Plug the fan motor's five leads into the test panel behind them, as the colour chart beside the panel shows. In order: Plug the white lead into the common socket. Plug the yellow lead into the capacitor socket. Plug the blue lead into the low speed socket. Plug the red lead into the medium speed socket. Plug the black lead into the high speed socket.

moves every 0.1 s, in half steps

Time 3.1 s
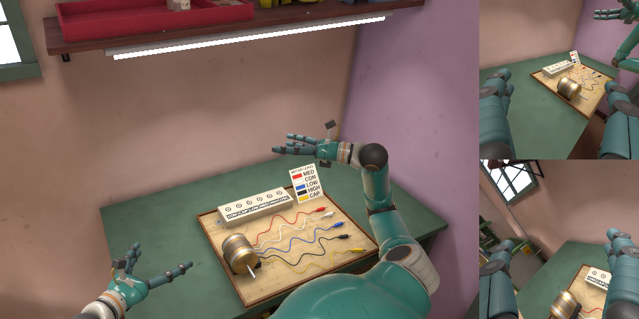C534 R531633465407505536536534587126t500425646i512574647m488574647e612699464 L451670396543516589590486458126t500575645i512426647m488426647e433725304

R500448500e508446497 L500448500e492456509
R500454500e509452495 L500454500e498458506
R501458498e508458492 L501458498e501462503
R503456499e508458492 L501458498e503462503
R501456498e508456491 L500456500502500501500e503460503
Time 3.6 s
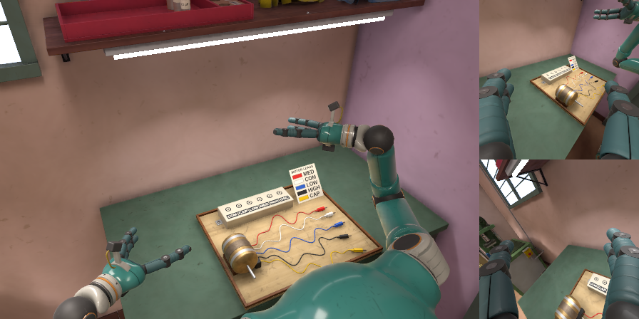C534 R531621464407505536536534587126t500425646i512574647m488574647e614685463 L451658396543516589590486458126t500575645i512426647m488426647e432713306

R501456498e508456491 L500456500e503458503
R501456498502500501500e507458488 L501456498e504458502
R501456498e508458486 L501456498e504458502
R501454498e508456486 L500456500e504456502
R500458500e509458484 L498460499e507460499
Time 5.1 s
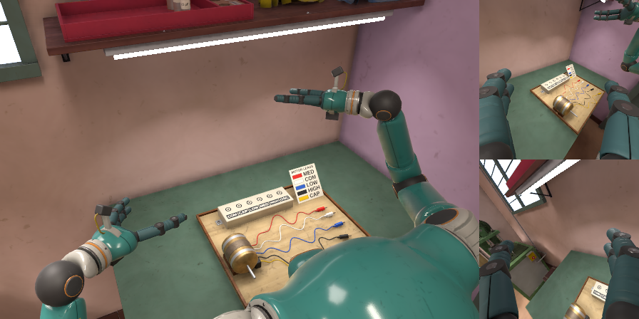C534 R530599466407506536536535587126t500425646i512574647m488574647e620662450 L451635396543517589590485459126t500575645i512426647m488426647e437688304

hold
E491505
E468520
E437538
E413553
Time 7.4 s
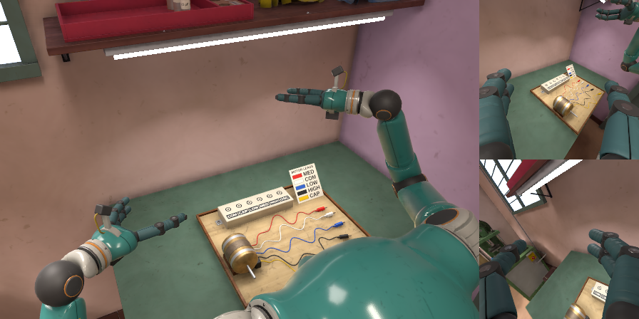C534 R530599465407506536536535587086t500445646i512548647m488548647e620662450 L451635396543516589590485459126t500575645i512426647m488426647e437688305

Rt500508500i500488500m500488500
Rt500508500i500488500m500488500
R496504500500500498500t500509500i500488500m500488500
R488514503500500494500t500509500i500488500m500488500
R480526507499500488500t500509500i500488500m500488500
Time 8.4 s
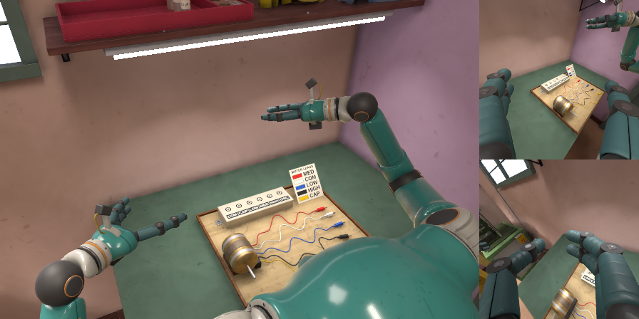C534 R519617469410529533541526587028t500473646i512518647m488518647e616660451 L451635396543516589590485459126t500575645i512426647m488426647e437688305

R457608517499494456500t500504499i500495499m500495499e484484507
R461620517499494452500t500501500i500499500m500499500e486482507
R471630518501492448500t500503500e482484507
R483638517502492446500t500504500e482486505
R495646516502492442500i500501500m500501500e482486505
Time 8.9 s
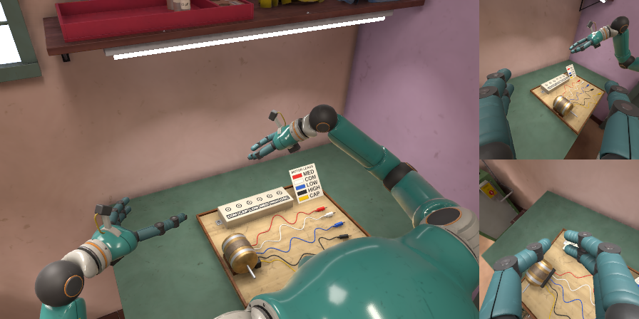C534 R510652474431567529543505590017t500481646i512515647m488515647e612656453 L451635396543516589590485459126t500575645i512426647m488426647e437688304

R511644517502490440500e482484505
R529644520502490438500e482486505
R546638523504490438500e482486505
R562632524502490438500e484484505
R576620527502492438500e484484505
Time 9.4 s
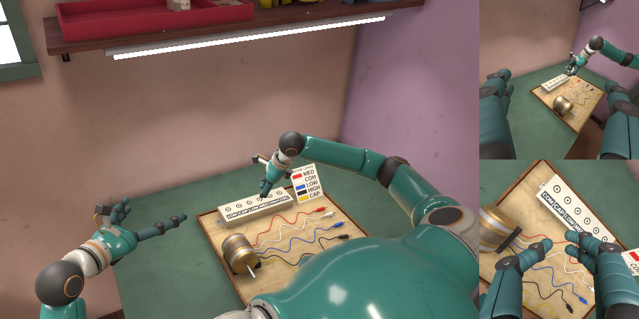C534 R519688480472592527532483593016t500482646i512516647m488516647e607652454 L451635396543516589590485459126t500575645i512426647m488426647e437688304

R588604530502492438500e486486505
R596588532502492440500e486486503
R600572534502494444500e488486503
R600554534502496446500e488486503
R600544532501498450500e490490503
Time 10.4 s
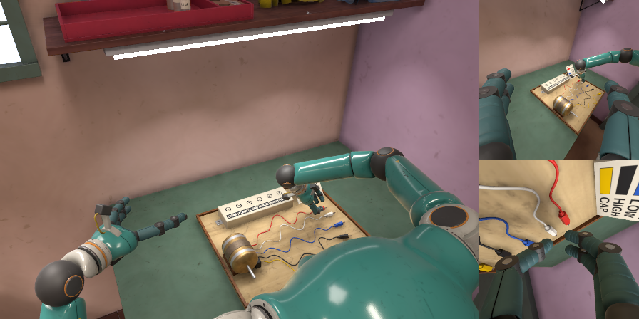C534 R572718497560574530496465594016t500482646i512516647m488516647e602646456 L451635396543516589590485459126t500575645i512426647m488426647e437688305

R539496513501500482500e498494500
R527496508499502488500e498496500
R512500503
R504500502500500498500
R500500500
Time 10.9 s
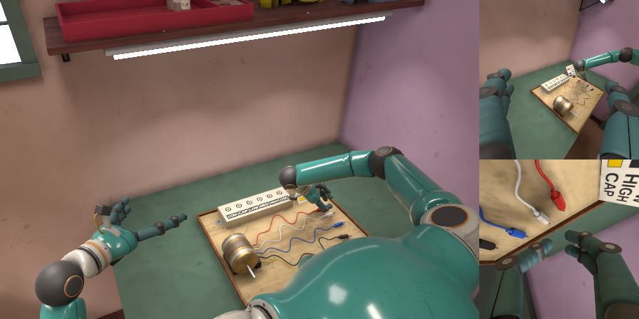C534 R578717500567569529494466594016t500482646i512516647m488516647e602646456 L451635396543516589590485459126t500575645i512426647m488426647e437688305

hold
hold
R501516492
R503532484
R503536484
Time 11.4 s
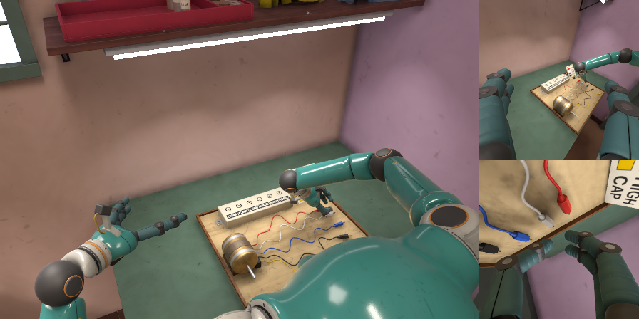C534 R579721498567568529493466594016t500482646i512516647m488516647e602648455 L451635396543516589590485459126t500575645i512426647m488426647e437688305

R499530492
R500526498
R500520500
R500516500
R500514498
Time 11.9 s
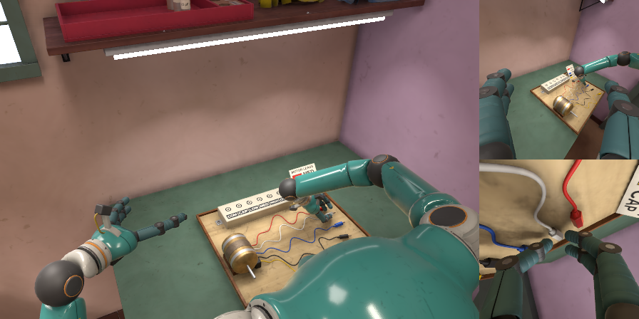C534 R579727497567568530493466594016t500482646i512516647m488516647e601652454 L451635396543516589590485459126t500575645i512426647m488426647e437688305

R500508500
hold
R500500500
hold
hold
R498502500
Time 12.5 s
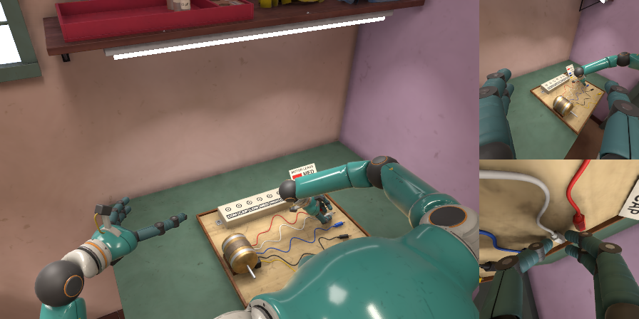C534 R579728497567568530493466594016t500482646i512516647m488516647e600653454 L451635396543516589590485459126t500575645i512426647m488426647e437688305

R498502500500502500500t500504500i500495500m500495500
R498502500t500505500
Rt500505500i500495500m500495500
Rt500505500i500494500m500494500
Rt500501500i500499500m500494500
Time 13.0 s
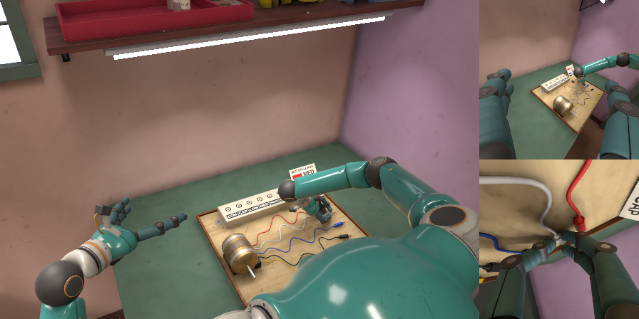C534 R578728497567568529494466594006t500488646i512511647m488510647e600653454 L451635396543516589590485459126t500575645i512426647m488426647e437688304

Rt500499500m500494500
Rt500505498i500494498m500497498
Rt500516493i500486495m500491495
Rt500525487i500479491m500485491
Rt500525485i500477488m500484491
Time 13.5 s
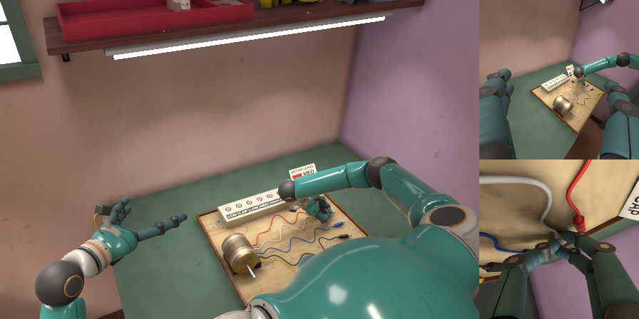C534 R579728497567568529494466594000t500493644i512511648m488500643e600653454 L451635396543516589590485459126t500575645i512426647m488426647e437688305

Rt500523486i500476488
Rt500521487
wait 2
R500496500
R500488500
R500478502
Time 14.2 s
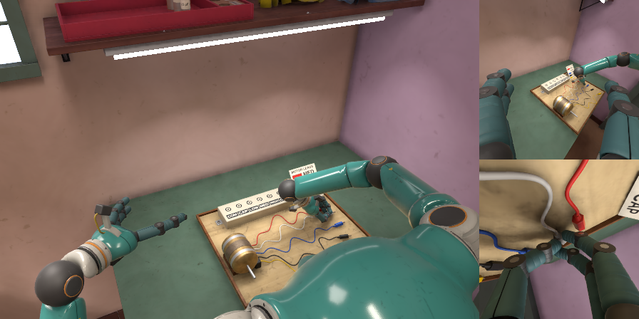C534 R579727497567568529494466594000t500495643i512511648m488499642e600652454 L451635396543516589590485459126t500575645i512426647m488426647e437688305

R500476500
R500486500
R500496500
hold
hold
R498484500497500516500
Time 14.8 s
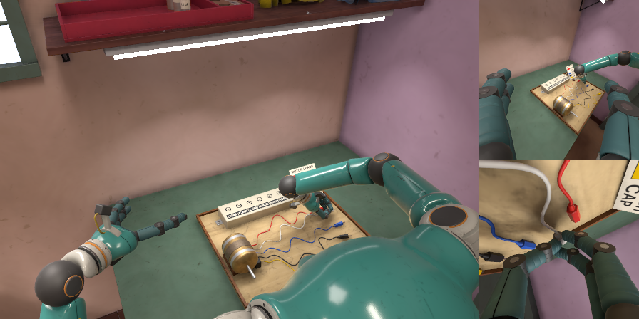C534 R579724497567568529494466594000t500495643i512511648m488499642e601650455 L451635396543516589590485459126t500575645i512426647m488426647e437688305

R494468500494500530500e553458509
R490462501492502535500
R484468497490502535500
R476468498490502537500
R470470496490504537500
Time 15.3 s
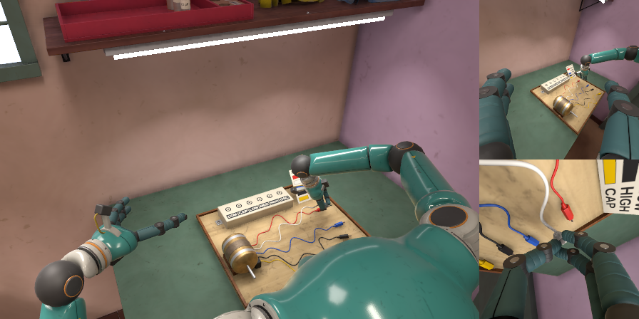C534 R574716496542588523505473596000t500495643i512511648m488499642e615641456 L451635396543516589590485459126t500575645i512426647m488426647e437688305

R464474494488504535500
R460476495488504535500
R452478495488504535500
R445478494488506533500
R437480492488508533500
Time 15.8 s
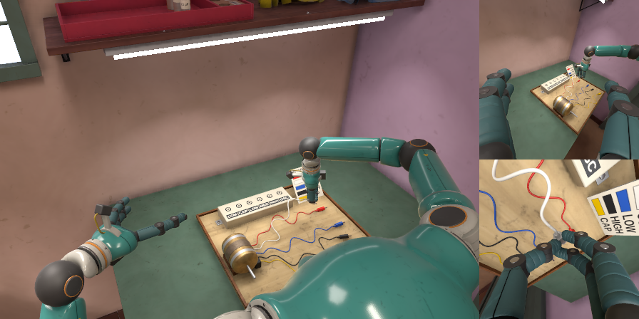C534 R563710495515598513515485598000t500495643i512511648m488499642e620640455 L451635396543516589590485459126t500575645i512426647m488426647e437688305

R433482492488508535500
R427486491488508535500e488506501
R421488489488510533500
R415488490488514533500
R413494490488516531500
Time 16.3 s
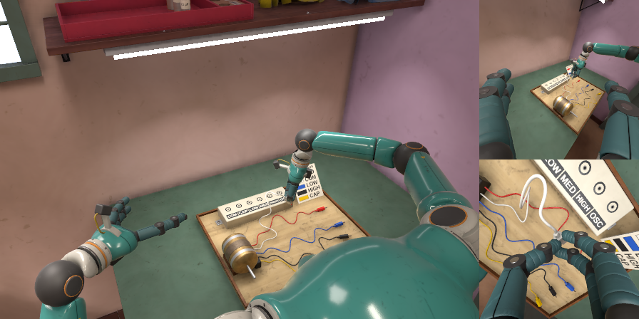C534 R542705492484599501525503597000t500495643i512511648m488499642e616643455 L451635396543516589590485459126t500575645i512426647m488426647e437688304

R409494490488516531500
R407496488490518531500
R407500490492520529500
R409502490494522528500e466522498
R413508492496526526500e472522498
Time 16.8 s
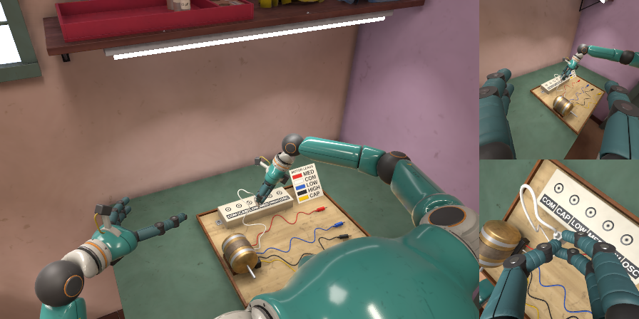C534 R513704488454589497539523589000t500495643i512511648m488499642e607650455 L451635396543516589590485459126t500575645i512426647m488426647e437688304

R419510493496528526500
R431514494498528524500
R442512500502528524500
R458518501504530524500
R474522504505528520500
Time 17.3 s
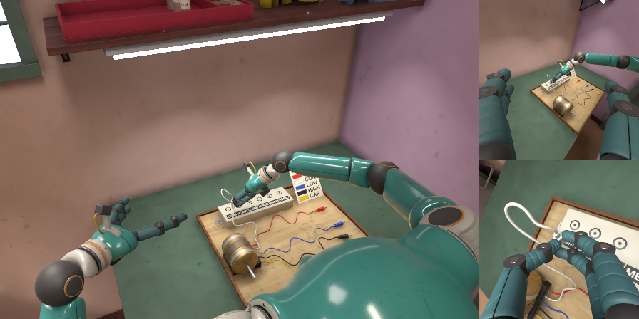C534 R495708488436576511555535576000t500495643i512511648m488499642e602658453 L451635396543516589590485459126t500575645i512426647m488426647e437688305

R486512503503516514500
R494504500500506506500
hold
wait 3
R502500500
hold
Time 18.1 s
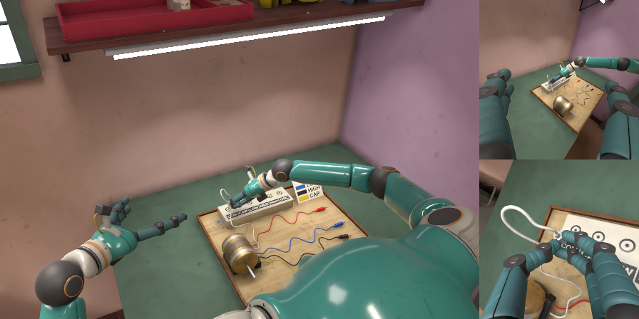C534 R494709488433572517558537572000t500495643i512511648m488499642e603660452 L451635396543516589590485459126t500575645i512426647m488426647e437688305

R502502500
hold
hold
hold
R495500512506500498500
R490502525510500495500
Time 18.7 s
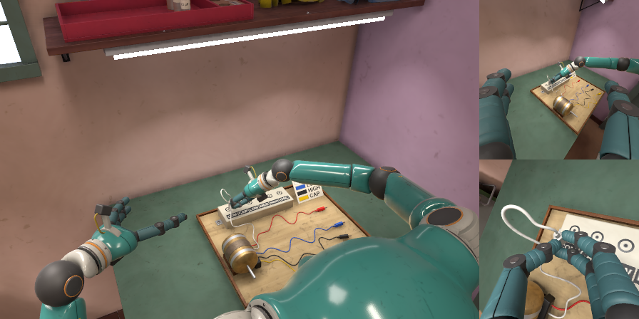C534 R493709489434572518559535573000t500495643i512511648m488499642e602660452 L451635396543516589590485459126t500575645i512426647m488426647e437688305

R490504525512500495500
R491508521512500497500
R493510512512500497500
R496510506512500497500
R498510504508500497500
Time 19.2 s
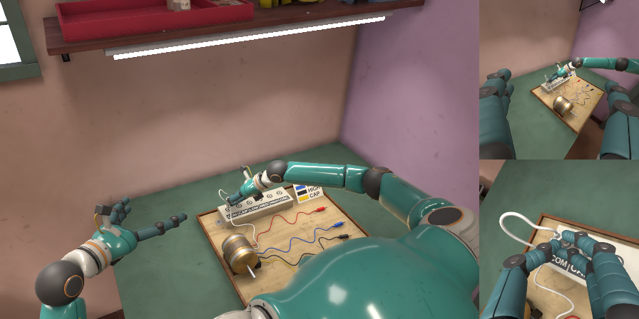C534 R491711494436572526560525576000t500495643i512511648m488499642e598660452 L451635396543516589590485459126t500575645i512426647m488426647e437688305

R500512500
R500512500
R500512500
R500512500e498498500
R502514500
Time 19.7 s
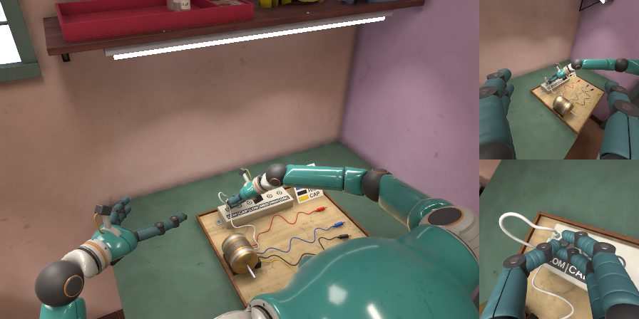C534 R491714494436572527560524577000t500495643i512511648m488499642e598661452 L451635396543516589590485459126t500575645i512426647m488426647e437688305

R502516500
R502520498
R502520498
R502520498
R502524500
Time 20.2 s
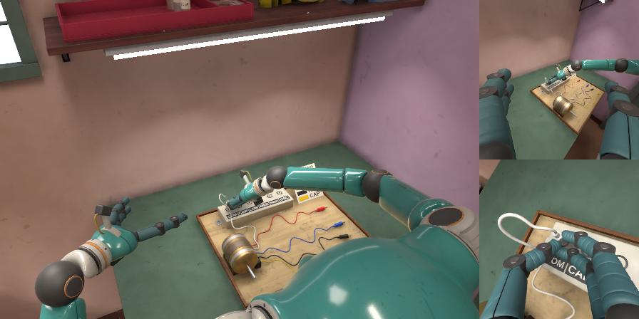C534 R491716494436571527559524577000t500495643i512511647m488499642e598662451 L451635396543516589590485459126t500575645i512426647m488426647e437688305

R504528500
hold
hold
hold
R504530500
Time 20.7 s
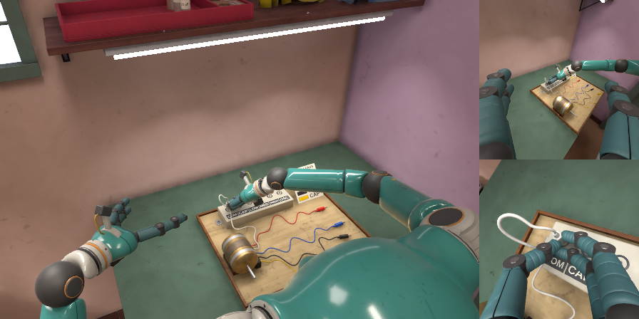C534 R491716494435571528559524577000t500495643i512510647m488499642e598663451 L451635396543516589590485459126t500575645i512426647m488426647e437688304

R504536498
R502528498
hold
L498500502
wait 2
R502518498
R502510498
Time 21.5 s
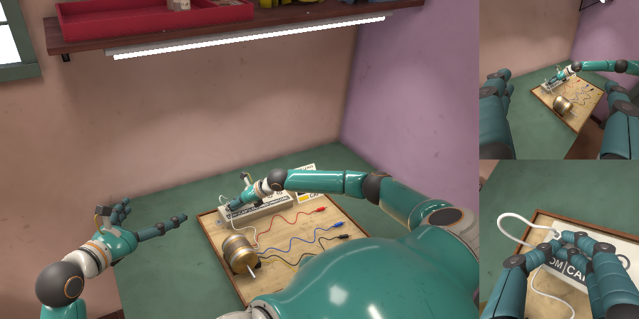C534 R491717494435571528559524577000t500495643i512510647m488499642e598663451 L451635396543516589590485459126t500575645i512426647m488426647e437688304

R500502500
R498496500
R498494500
Rt500518490i500479490m500491496
Rt500513494i500483493m500495498
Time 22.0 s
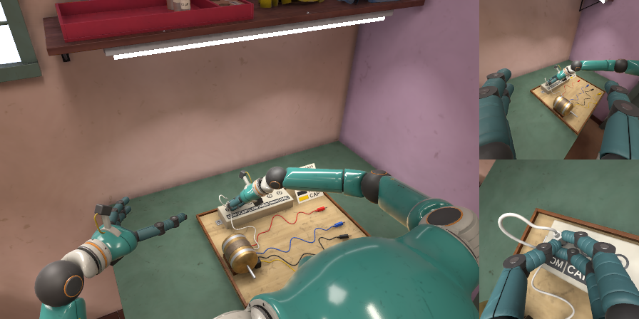C534 R491717494437573527560524576000t500495643i512511647m488499642e597663451 L451635396543516589590485459126t500575645i512426647m488426647e437688305

Rt500512494m500496498
Rt500513493i500483492m500495497
R498502498t500508496i500488494m500499499
R500504498t500497500i500498497m500509502
Rt500489502i500504499m500515503
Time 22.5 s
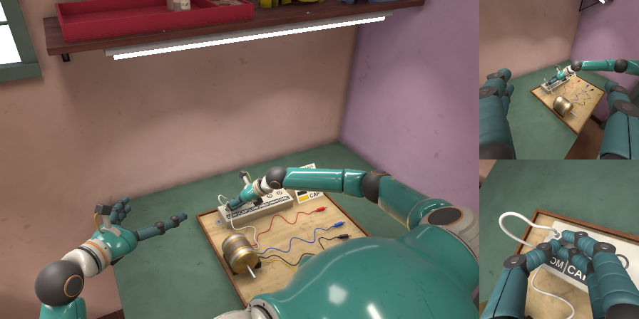C534 R491717494436572527560524576000t500494643i512511647m488502643e597663451 L451635396543516589590486459126t500575645i512426647m488426647e437688305

R500502498t500488502i500505499m500514503
R500498498t500488503i500505500
R504498498t500494501
R508494499t500499500i500501500
R512492497t500501500
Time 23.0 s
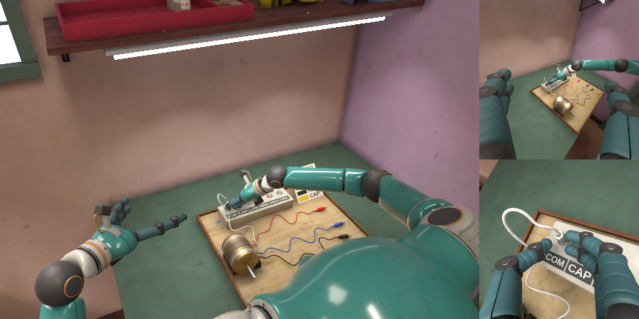C534 R492715494436572527560524577018t500482646i512517647m488515646e598662451 L451635396543516589590485459126t500575645i512426647m488426647e437688305

R518486493
R521482491500500498500
R518482493499494486500
R514482495498488474500
R514482493500484468500e473450512
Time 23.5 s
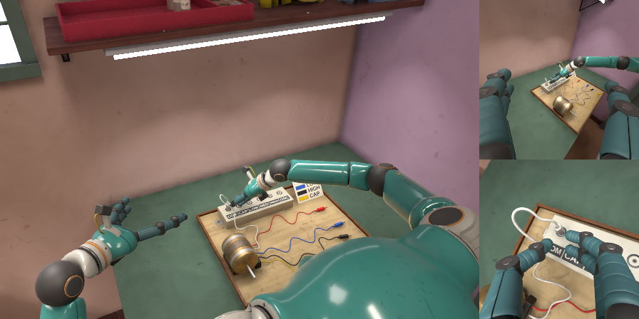C534 R497711492443578524559518579016t500483646i512517647m488515646e601657453 L451635396543516589590485459126t500575645i512426647m488426647e437688305

R517484491500484466500
R523484490500484466500
R527488488500486466500
R531486488502486466500
R537488486502486466500
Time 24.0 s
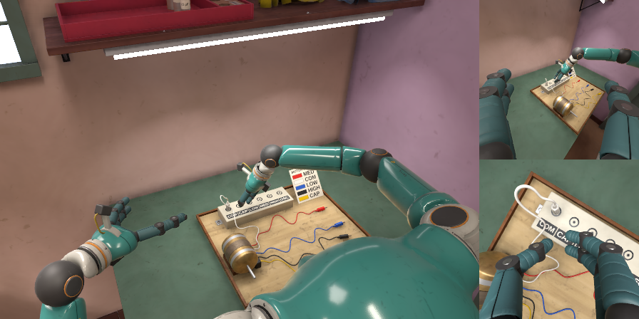C534 R504707489467593519550500587016t500483646i512517647m488515646e594646455 L451635396543516589590485459126t500575645i512426647m488426647e437688304

R541490483502486468500
R547492481502488466500
R551492481504488466500
R555494478504488466500
R563498476504490466500
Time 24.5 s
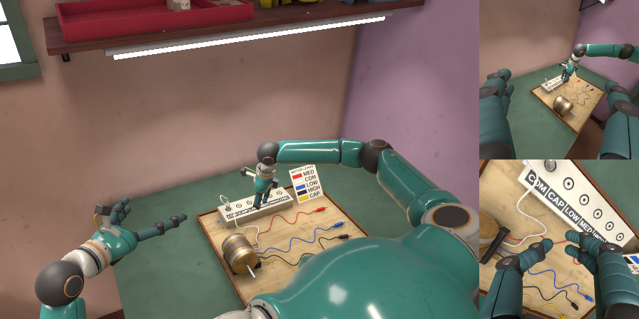C534 R516705485492598519538485591016t500483646i512517647m488515646e593640456 L451635396543516589590485459126t500575645i512426647m488426647e437688304

R568498471504492466500e508476503
R576500469504492466500e514476503
R580502469504492466500
R586504466504494466500
R590508464504498466500
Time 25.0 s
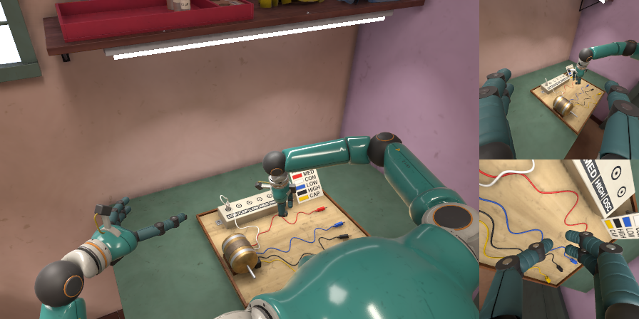C534 R540705476525594524522470593016t500483646i512517647m488515646e599635456 L451635396543516589590485459126t500575645i512426647m488426647e437688304

R592508466502500468500
R592512466502502472500
R592514464502504474500e530494502
R592516464502506474500e522480501
R590518466500510476500e522482499
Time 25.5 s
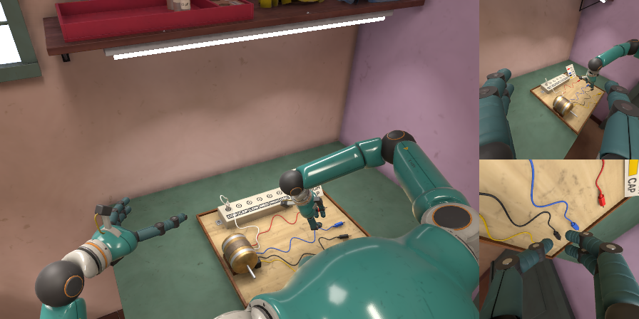C534 R566708466549583526515462591016t500483646i512517647m488515646e607633457 L451635396543516589590485459126t500575645i512426647m488426647e437688305

R588520468499514478500e520484499
R588528468497516478500e520498499
R584530468495518480500e524512498
R569532475493522482500
R553534483491522485500
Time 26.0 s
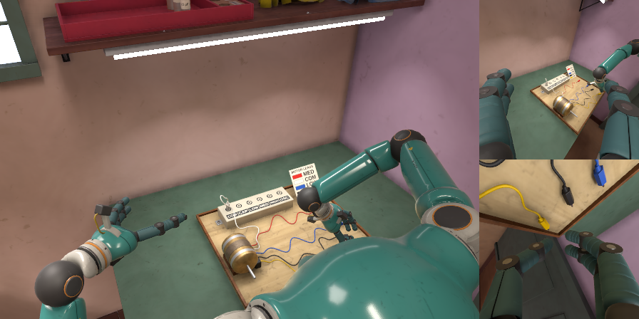C534 R589715457567573514523462590016t500483646i512517647m488515646e613634456 L451635396543516589590485459126t500575645i512426647m488426647e437688304

R533532490491520489500
R518530495491518491500
R506518498494512494500
hold
R500500500
